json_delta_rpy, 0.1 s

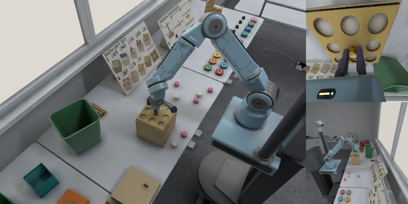R 462 273 182, 0 0 -100, -22 97 0, 18. Base. Camera 101 884 1093, 34 -55 -76, -85 -53 1

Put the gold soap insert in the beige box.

{"arm": {"position": {"x": 0.1, "y": 0.0, "z": -5.4}, "grip": 0.00}}
